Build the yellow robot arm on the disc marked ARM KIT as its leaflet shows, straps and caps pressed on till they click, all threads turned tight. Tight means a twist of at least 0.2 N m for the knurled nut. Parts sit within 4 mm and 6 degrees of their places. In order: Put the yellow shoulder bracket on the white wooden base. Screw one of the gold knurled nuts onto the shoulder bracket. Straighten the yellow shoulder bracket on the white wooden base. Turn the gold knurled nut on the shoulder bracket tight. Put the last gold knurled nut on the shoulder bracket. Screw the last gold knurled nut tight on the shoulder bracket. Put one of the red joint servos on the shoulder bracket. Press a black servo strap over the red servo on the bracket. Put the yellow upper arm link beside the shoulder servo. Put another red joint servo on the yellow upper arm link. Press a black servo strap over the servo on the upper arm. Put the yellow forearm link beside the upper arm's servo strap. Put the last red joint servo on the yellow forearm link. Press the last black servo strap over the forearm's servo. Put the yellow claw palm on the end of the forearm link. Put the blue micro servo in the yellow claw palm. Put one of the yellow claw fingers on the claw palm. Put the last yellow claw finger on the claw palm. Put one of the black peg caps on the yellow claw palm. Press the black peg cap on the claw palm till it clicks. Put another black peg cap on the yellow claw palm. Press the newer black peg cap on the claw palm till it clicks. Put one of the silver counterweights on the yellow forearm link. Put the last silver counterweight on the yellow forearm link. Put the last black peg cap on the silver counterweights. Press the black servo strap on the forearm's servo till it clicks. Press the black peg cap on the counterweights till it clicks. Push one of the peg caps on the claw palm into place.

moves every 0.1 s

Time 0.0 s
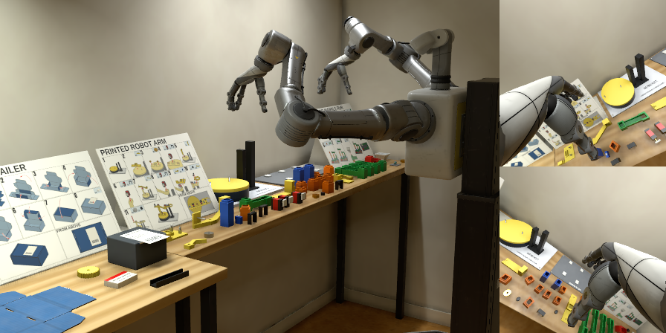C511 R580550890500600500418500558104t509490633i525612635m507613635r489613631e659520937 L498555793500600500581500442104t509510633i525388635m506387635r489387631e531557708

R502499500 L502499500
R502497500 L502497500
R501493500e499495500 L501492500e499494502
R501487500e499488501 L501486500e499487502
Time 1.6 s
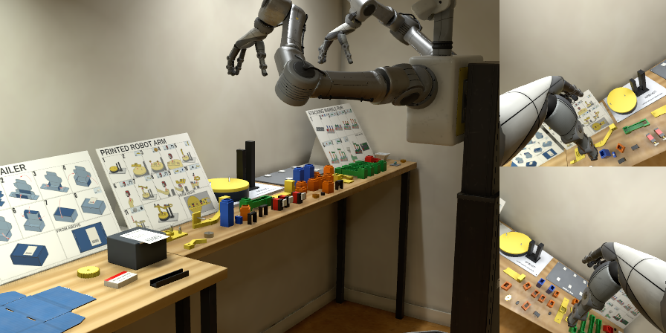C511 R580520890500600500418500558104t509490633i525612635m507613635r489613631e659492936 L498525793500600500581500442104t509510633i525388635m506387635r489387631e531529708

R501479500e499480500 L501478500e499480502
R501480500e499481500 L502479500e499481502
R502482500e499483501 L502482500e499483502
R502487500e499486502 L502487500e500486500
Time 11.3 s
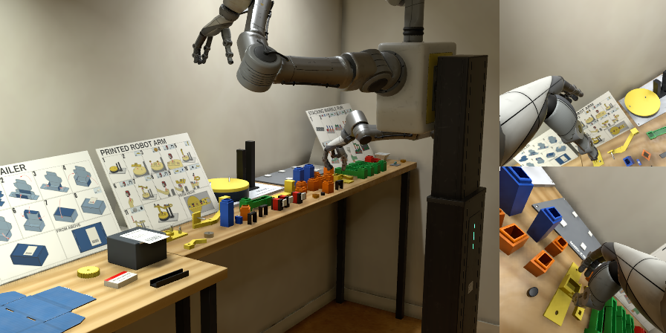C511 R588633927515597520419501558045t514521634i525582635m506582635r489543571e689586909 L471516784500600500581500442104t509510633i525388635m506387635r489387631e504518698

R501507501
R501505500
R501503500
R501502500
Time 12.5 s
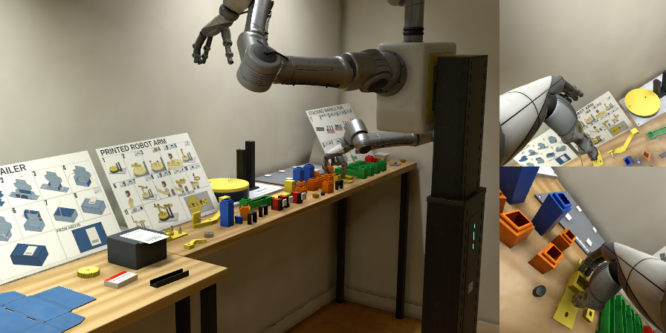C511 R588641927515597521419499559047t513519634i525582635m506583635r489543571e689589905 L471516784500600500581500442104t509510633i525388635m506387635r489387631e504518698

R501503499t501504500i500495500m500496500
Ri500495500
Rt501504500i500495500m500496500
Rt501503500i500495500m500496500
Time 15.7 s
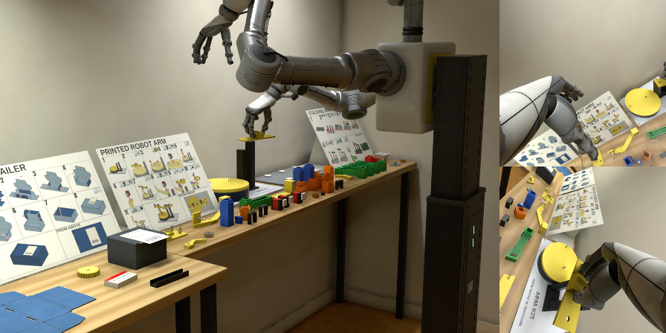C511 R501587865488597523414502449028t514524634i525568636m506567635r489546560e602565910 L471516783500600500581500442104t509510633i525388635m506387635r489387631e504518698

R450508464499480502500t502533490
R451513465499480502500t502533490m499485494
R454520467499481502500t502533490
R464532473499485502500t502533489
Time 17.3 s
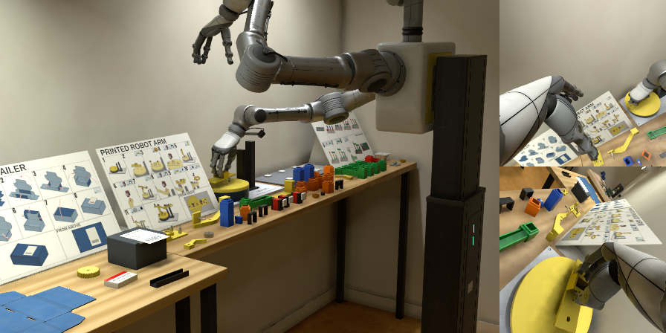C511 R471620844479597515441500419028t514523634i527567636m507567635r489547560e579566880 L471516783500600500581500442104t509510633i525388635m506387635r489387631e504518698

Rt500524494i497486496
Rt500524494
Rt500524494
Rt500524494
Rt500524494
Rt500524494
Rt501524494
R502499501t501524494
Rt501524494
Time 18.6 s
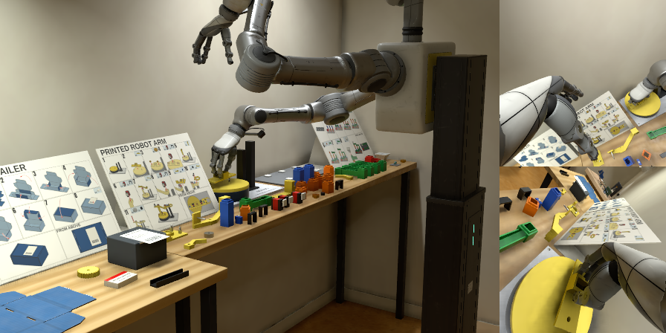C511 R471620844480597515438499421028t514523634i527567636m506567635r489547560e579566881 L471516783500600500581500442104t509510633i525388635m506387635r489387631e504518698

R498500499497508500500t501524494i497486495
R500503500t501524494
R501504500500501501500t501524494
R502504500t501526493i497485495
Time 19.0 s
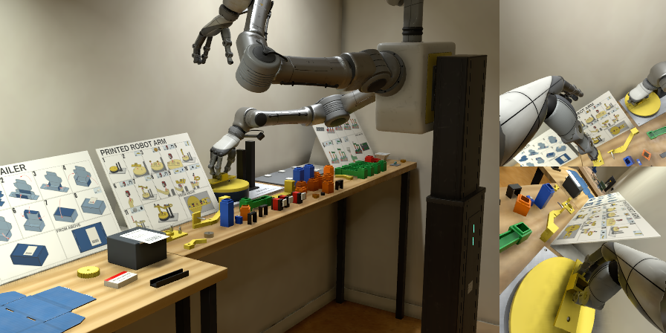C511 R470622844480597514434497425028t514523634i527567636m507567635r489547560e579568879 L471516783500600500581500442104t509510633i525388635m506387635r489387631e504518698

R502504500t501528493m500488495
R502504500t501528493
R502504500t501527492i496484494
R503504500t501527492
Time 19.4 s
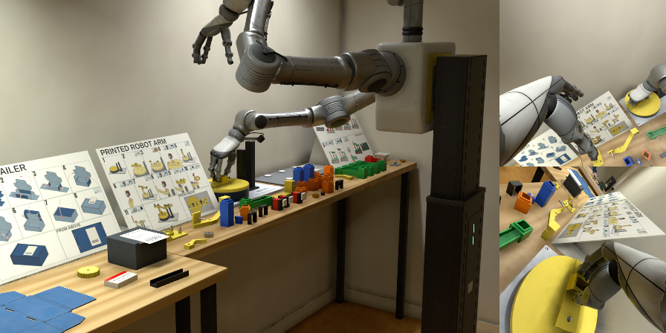C511 R470624844480597514434497425028t514523634i526567636m507567635r489547560e580569878 L471516784500600500581500442104t509510633i525388635m506387635r489387631e504518698

R503505500t501528492
R502505500t502528492i497483494m499488494
R502503500t502529492m499487494
Rt502531491i497482494
Rt502534489i496481493m499485493
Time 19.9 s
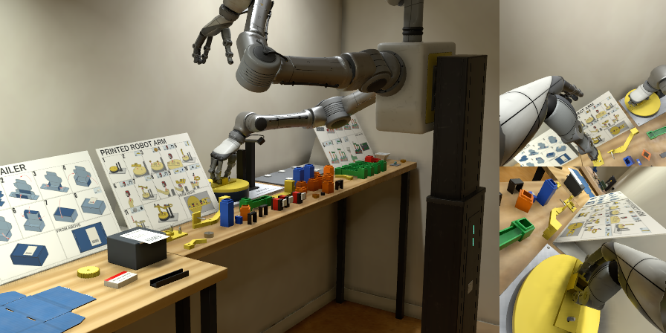C511 R470626843480597514434497425028t514523634i526567636m507567635r489547560e580570878 L471516783500600500581500442104t509510633i525388635m506387635r489387631e504518698

Rt502534489
Rt502534489
Rt502533490
Rt502533490 Lr500509501
Rt502533489 Lr499540495
Rt502533489 Li501500500r500565467
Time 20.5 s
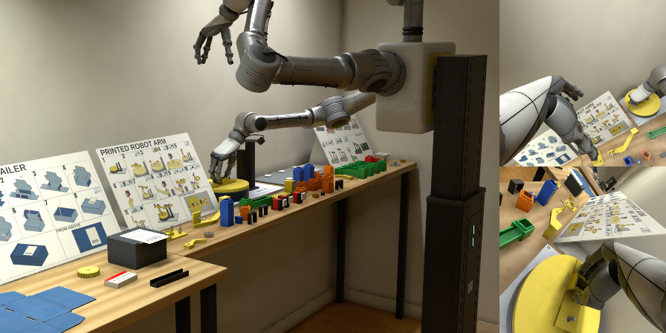C511 R470626843480597514434497425028t514523634i525567636m506567635r489547560e580570878 L471516783500600500581500442104t509510633i525388635m506387635r488418629e504518698

Rt502533489 Lr501554447
Rt502533490 Lr502524454
Rt502533490
Rt502533490 Lr500501493
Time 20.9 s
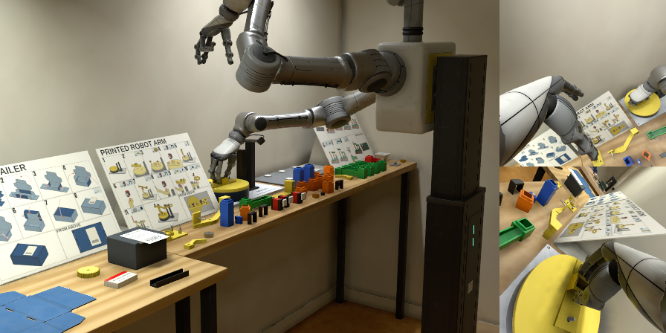C511 R470626843480597514434497425028t514523634i525567636m506567635r489547560e580570878 L471516783500600500581500442104t509510633i526388635m506387635r489457576e504518698

Rt502533490 Lr500499495
R502499500500500500500t502533490 Lr500499496
Rt502533490
Rt502533490
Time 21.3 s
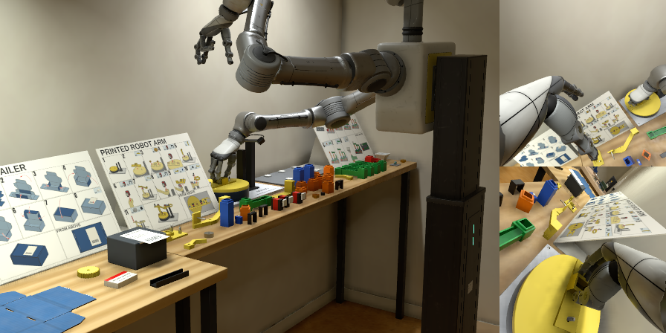C511 R470625843480597514434497425028t514523634i525567636m506567635r489547560e580570878 L471516784500600500581500442104t509510633i526388635m506387635r489457572e504518698

Rt502533490
R502498500t502533490
Rt501533490
Rt501533490
R502499500t501533490
Rt501524494i498486495m500490495
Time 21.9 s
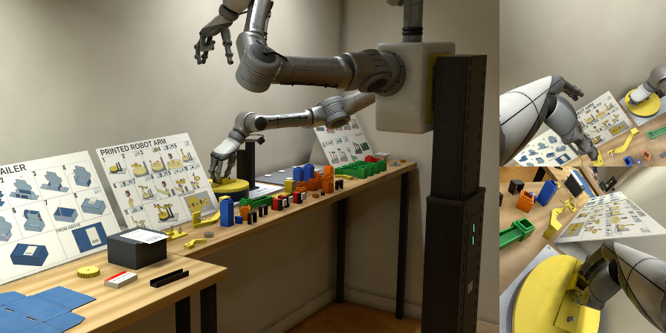C511 R470625843480597514434497425028t514523634i525567636m506567635r489547560e580570878 L471516784500600500581500442104t509510633i526388635m506387635r489457572e504518698

R502500500t500507499i500496499m500497499
R501501500500501500500t500499500i500501500m500501500
hold
Ri499501500m500501500
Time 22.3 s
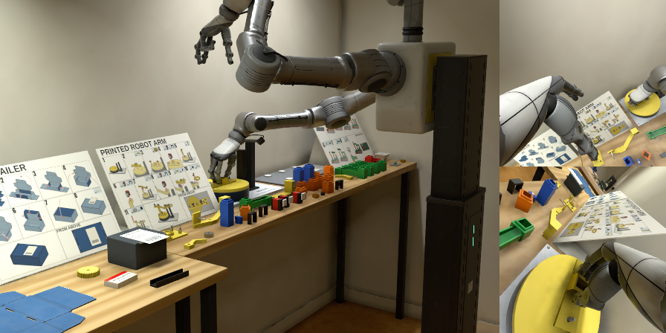C511 R470626843480597514434497425032t514521634i525569636m506568635r489547560e580570878 L471516783500600500581500442104t509510633i526388635m506387635r489457572e504518698

Rt500500499m500501500
Rt500497500i500504500m500504500
R502500500t499495500i500510500m500511500r500498504
R502500500i500515499m500511500r500499505
Rt500499500i501514499r500499506
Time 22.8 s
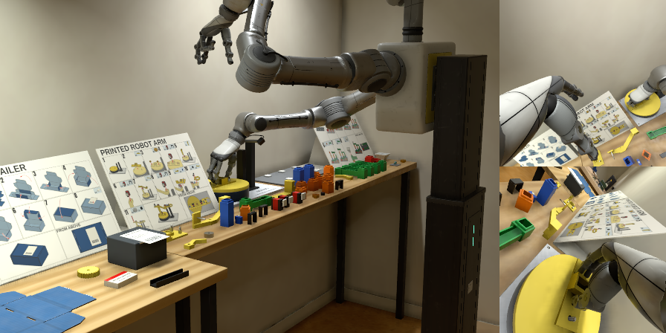C511 R470626843480597514434497425047t513516634i525580635m506579635r489546564e580570878 L471516784500600500581500442104t509510633i526388635m506387635r489457572e504518698

Rt500503500i501510499r500499506
Rt501504500
Rt501504500i500501500r500498504
Ri500498500
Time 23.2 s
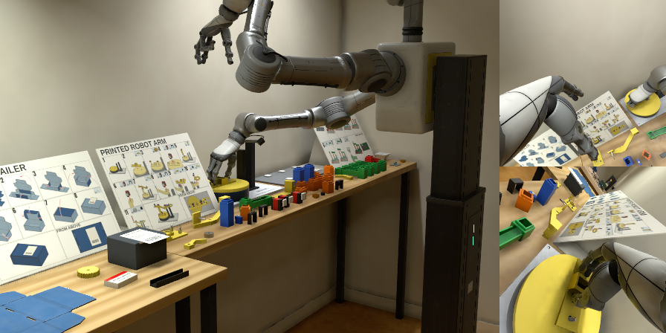C511 R470626843480597514434497425047t514521634i526586634m506581635r489544571e580570878 L471516783500600500581500442104t509510633i526388635m506387635r489457572e504518698

Ri500495501
Ri500494501
Rt500503500i500500501m500498500
Rt501511498i500497499m500494498r500501498
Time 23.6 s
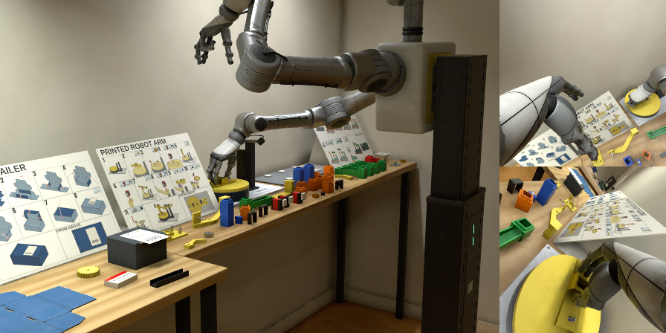C511 R470626843480597514434497425043t514522634i526583636m506579635r489543571e580570878 L471516783500600500581500442104t509510633i526388635m506387635r489457572e504518698

R502498500t501519496i499493498m500490497r500500497 L502501502t501496501i500503501m500502500
R502491500t501515497i499494499m500494498r500500497 L504506506500502500500t501493501i500506501m500506500e501498499
R503481500t500510498m500498500r500500497 L508513511500503500500t502490500i500509500m500509500e503496495
R509472502499502500500t499493501i501503501m501508502r500500503 L512521518500505500500t502490500i500510500m500510500
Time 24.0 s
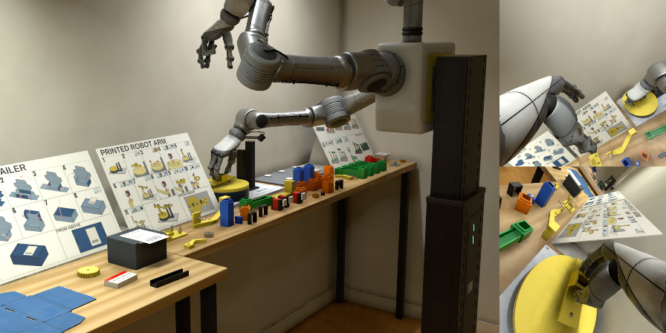C511 R471621844480597514433497426031t515529633i525577634m506575634r489544567e580569880 L472520787500600500580500439088t510500634i526397636m506395635r489457572e505517697

R520469508499504499500t498491501m501509502 L516530524500507500500t502490500i500509499m500510500
R535475520498507497500t498490502 L521539532500510500500t502490500i500509500m500510500
R546480527497509497500t500497500m500501500 L524543537501511500500t502490500i500510500m500510500
R552484530497511496500t500501500 L526545537501511500500t502490500i500510500m500510500
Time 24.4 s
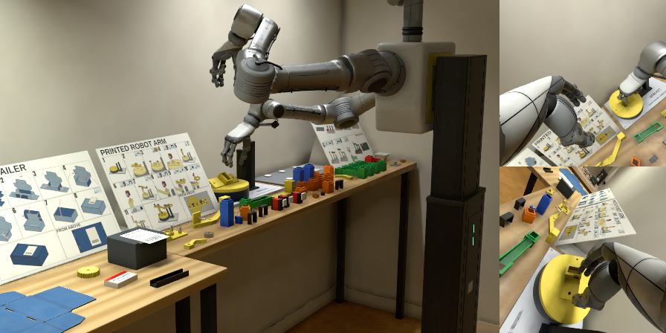C511 R487611852484598513425497434045t513520634i526580635m507582635r489543571e591572893 L481538801500600500570500428062t512488634i526410636m506408635r489457572e502526702

R554485531497512496500m500498500 L528546535500511500500t502490500i500511500m500511500
R554487530497511496500 L529547533500511500500t502491500i500511500m500511500e494543527
R555490530497511496500 L530547532501511500500t500498500i500505500m500505500e497545528
R555491531497511495500 L531546531501511500500t500498500i500504500m500504500e500540526
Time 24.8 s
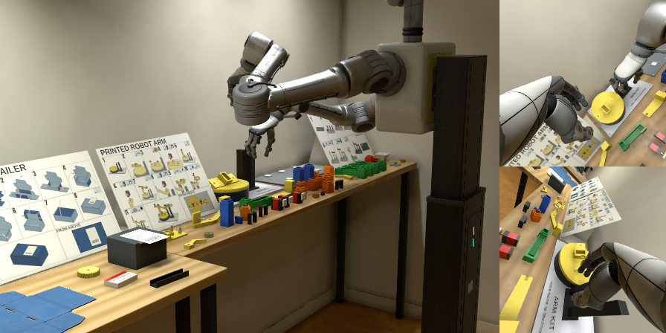C511 R510606865491599510415497448043t514521634i526580635m507580635r489543571e611578907 L493559815500600500557500418043t514479634i526420636m506419635r489457572e499543712

R555491531496512495500 L533545531500511500500t500501500i500501500m501500500e502538525
R555491531496512496500 L535546530500511500500t500492499i499505499m500504499r500500498
R554492531496511497500 L536546529500511500500t500499500i500501500m500502500r500500499
R551493529496510497500 L537546526500510500500t500498500i500501500m500501500
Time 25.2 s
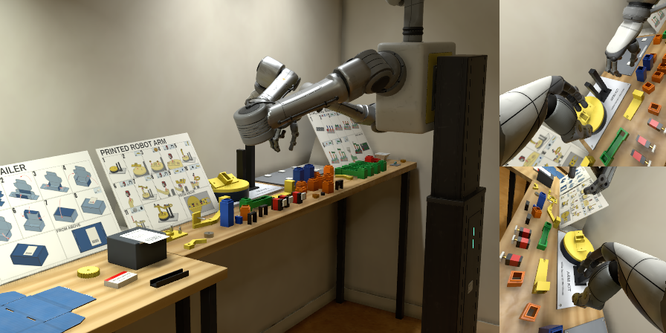C511 R533602878495600505407498463043t514521634i526580635m507580635r489543571e633579916 L508579828500600499543499410037t514476634i525424635m507422635r489457571e501559723

R547493526497510497500 L538545525501510500500t500501500i500498500r500500501
R540494521497508497500 L538545524501511500500i500499500
R532495517498506497500 L539545524501511501500
R524496514498505498500 L540545522500510500500
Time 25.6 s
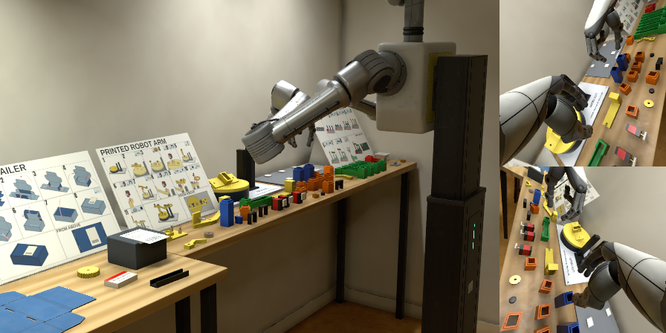C511 R549600886499600502404499474043t514521634i526580635m507580635r489543571e651577921 L525599839500600500528500404038t514476634i525422635m507422635r489457571e507575733

R517497510499504499500 L541544521500510500500
R512498506499503499500 L541544519501511500500
R509498504 L542543518501510500500
R507498503500501499500 L541541516501509500500
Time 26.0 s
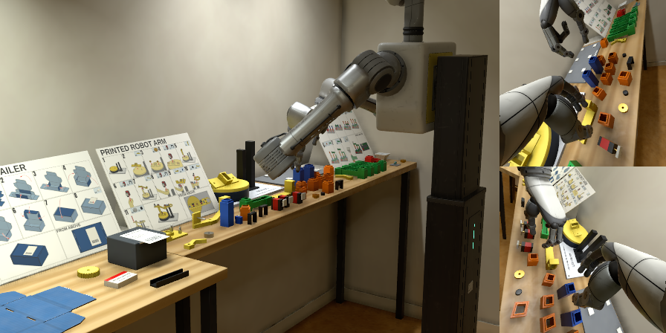C511 R554600889500600500403500477043t514521634i526580635m507580635r489543571e657576923 L543618848500600499513500401038t514476634i525422635m507422635r489457571e517588741

R505498501 L539538515501509500500
R503499500 L534533512500508500500
L527526508500506500500
L520519505501504499500
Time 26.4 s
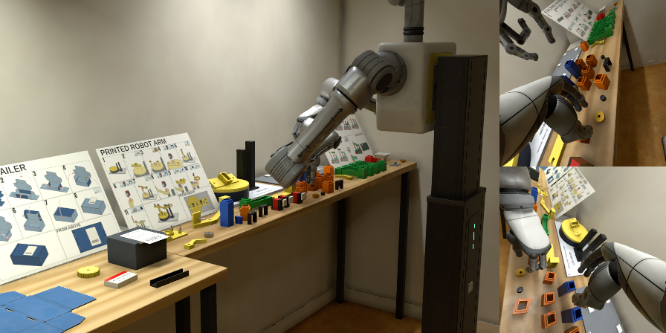C511 R555600890500600500402500478043t514521634i526580635m507580635r489543571e659575923 L556632853499600499502499400038t514476634i525422635m507422635r489457571e525597747

L514515503501503499500
L508512501
L504509500500501500500
L501506500
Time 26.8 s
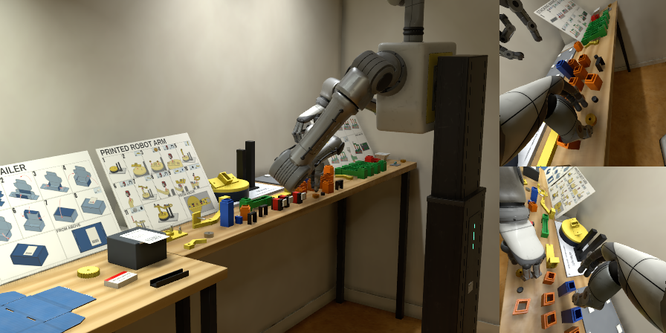C511 R555600890500600500403500478043t514521634i526580635m507580635r489543571e659575923 L559637854500600499500499400038t514476634i525422635m507422635r489457571e528599747

L500504499
L500502499
L500501499
hold
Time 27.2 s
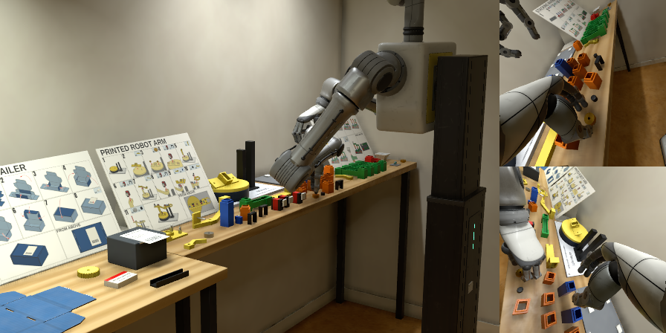C511 R555600890500600500403500478043t514521634i526580635m507580635r489543571e659575923 L559638854500600499500499400038t514476634i525422635m507422635r489457571e529600747

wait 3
L501499498
R500499498 L501498498
hold
hold
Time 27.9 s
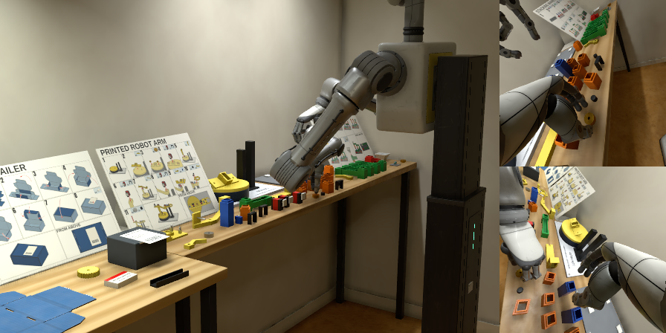C511 R555600890500600500403500478043t514521634i526580635m507580635r489543571e658575923 L559637854500600500500500400038t514476634i525422635m507422635r489457571e529600747

L500500498
L500505499501500500500
L500510499
L500510499
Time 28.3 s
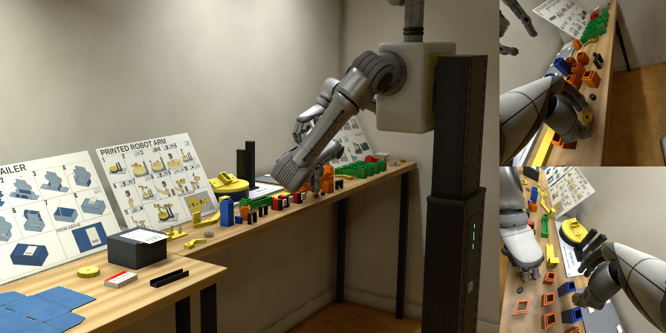C511 R555600890500600500403500478043t514521634i526580635m507580635r489543571e658575923 L559640853500600500500500400038t514476634i525422635m507422635r489457571e529600746

L500508499
L501506499e499500500
L500504499i500501500m500501500
L500502499t501496500i500505500m500505500
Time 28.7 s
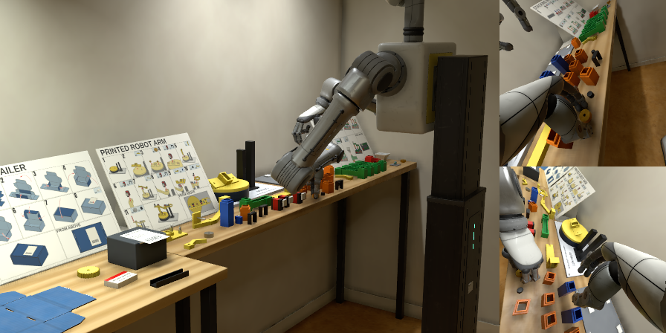C511 R555600890500600500403500478043t514521634i526580635m507580635r489543571e658576923 L559643854500600500500500400037t514476634i525423635m507423635r489457571e530601745

hold
Li500505500m500505500
Lt500498501i500505500m500505500
L500500499t500498501i500505500m500505500
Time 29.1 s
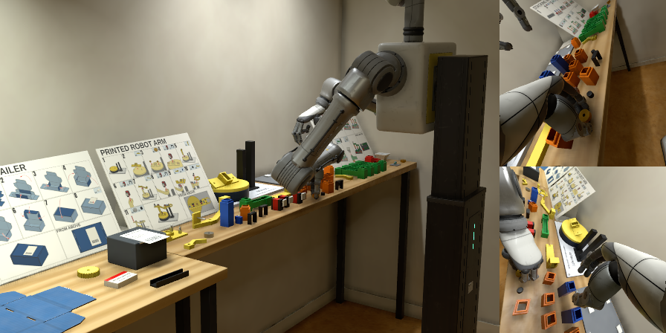C511 R555600890500600500403500478043t514521634i526580635m507580635r489543571e658575923 L559643854500600500500500400026t515472634i525430635m507430635r489457571e530601745

Lt501497500i500505500m500505500
Lt501495500i500505500m500505500
Lt501495500i500505500m500505500
Lt500493499i500503499m500502499
Lt502481494i498508497m500507496r500500497
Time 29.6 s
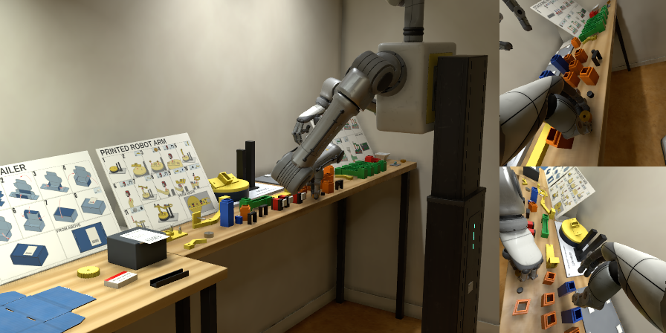C511 R555600890500600500403500478043t514521634i526580635m507580635r489543571e658575923 L559643854500600500500500400020t515470635i526434636m507434636r489457571e530601745

L500498499t503470488i497514494m499512493
L500490499t503469487i497516494m499514493r500500497
L499481499500499500500t503469487i497518493m499515493r500500497
L494470497500497500500t503470488i498519493r500500497
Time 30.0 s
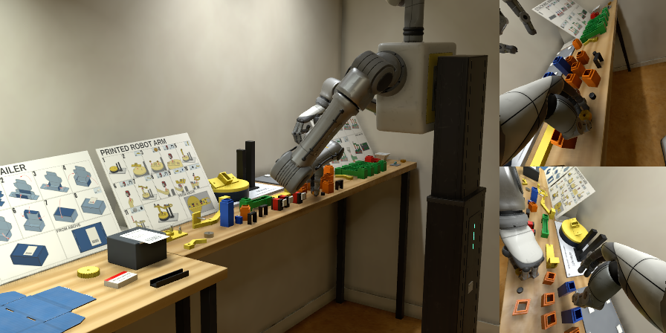C511 R555600890500600500403500478043t514521634i526580635m507580635r489543571e658576923 L559639854500600500500500400017t516467634i525433636m506434634r489457567e529600746

L486462496500494500500t503470488r500500497
L470462493500487500500t503469488r500499497
L454466489500480501500t503469488r500499497
L446472487500476500500t503469488r500499497
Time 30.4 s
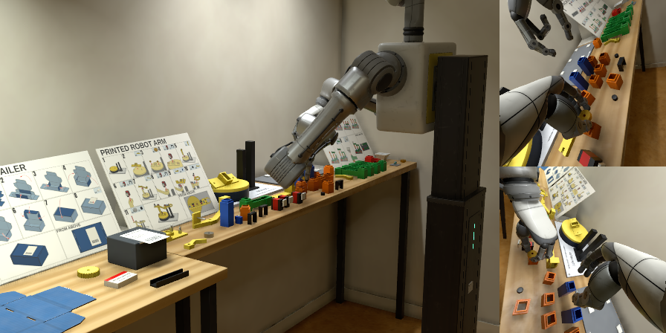C511 R555600890500600500403500478043t514521634i526580635m507580635r489543571e658576923 L546624851500600501519501402016t516467634i527434635m506435634r489456563e524596744

L442476486499474500500t503469488m499514494
L440478486499474501500t503469488r500499498e489488493
L440478486500474501500t503469488e488487495
L440478486500474501500t503469488r500498499
